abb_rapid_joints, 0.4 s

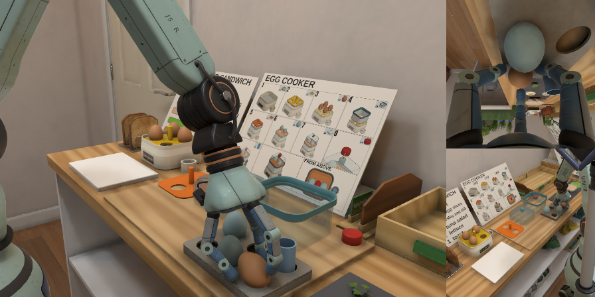R joints 36 17 125 -45 21 32, 305 -334 54, 3 -42 -91, 89 -40 21, 55, tips 0 -35 146, 31 18 146, -31 18 147. Torso joints 280. Base. Camera -43 -716 395, 58 76 -30, 80 -60 0
MoveAbsJ [36.1,16.9,125.3,-44.6,21.3,32.0], vmax, fine, tool0;
g_MoveTo 55.5;
Set_thumb [0.0,-35.5,146.3];
Set_index [31.1,18.2,146.2];
Set_middle [-30.9,17.9,146.6];
Set_torso [280.0];
Set_base [0.0,0.0,0.0];

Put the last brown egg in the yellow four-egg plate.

MoveAbsJ [36.1,16.9,125.3,-44.7,21.3,32.1], vmax, fine, tool0;
g_MoveTo 44.8;
Set_thumb [0.0,-29.6,146.3];
Set_index [27.1,16.2,146.2];
Set_middle [-25.3,14.8,146.6];
